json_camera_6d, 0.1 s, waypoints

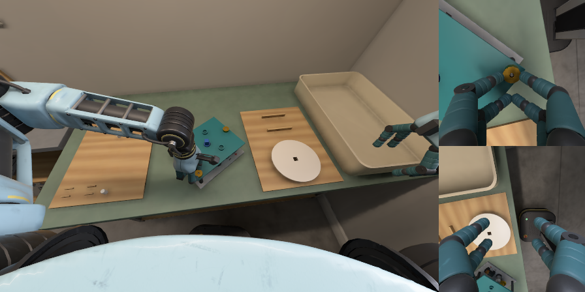R 432 26 356, 1 55 84, -3 84 -55, 63, tips 19 -40 131, 19 40 131, -19 40 131, -19 -40 131. L -90 85 488, -1 55 83, -23 81 -54, 19, tips 19 17 131, 19 -18 131, -19 -7 128, -19 7 128. Base. Camera 1351, 0 -55 -84
{"right": {"position": [0.432, 0.026, 0.356], "rotation": [0.999, 0.023, -0.025, -0.032, 0.836, -0.548], "gripper": 0.063, "thumb": [0.019, -0.040, 0.131], "index": [0.019, 0.040, 0.131], "middle": [-0.019, 0.040, 0.131], "ring": [-0.019, -0.040, 0.131]}, "left": {"position": [-0.090, 0.085, 0.488], "rotation": [0.973, 0.199, -0.120, -0.232, 0.811, -0.537], "gripper": 0.019, "thumb": [0.019, 0.017, 0.131], "index": [0.019, -0.018, 0.131], "middle": [-0.019, -0.007, 0.128], "ring": [-0.019, 0.007, 0.128]}, "base": [0.000, 0.000, 0.000]}

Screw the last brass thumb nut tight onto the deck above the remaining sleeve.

{"right": {"position": [0.432, 0.026, 0.356], "rotation": [1.000, 0.018, -0.018, -0.025, 0.836, -0.549], "gripper": 0.064, "thumb": [0.019, -0.041, 0.131], "index": [0.019, 0.041, 0.131], "middle": [-0.019, 0.041, 0.131], "ring": [-0.019, -0.040, 0.131]}, "left": {"position": [-0.088, 0.082, 0.490], "rotation": [0.904, 0.359, -0.233, -0.428, 0.753, -0.500], "gripper": 0.004, "thumb": [0.019, 0.008, 0.128], "index": [0.019, -0.003, 0.126], "middle": [-0.019, -0.004, 0.126], "ring": [-0.019, 0.003, 0.126]}, "base": [0.000, 0.000, 0.000]}
